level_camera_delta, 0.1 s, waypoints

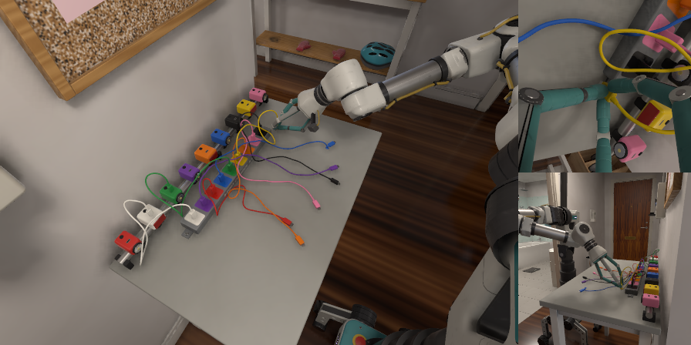R 38 637 692, -54 78 30, -68 -62 38, 4, tips 0 -2 198, 10 5 199, -11 4 199. Base. Camera 681, -3 79 62, 100 4 0

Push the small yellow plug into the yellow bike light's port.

R488513495505499509498t500504499i481495493m520495492 B500500500
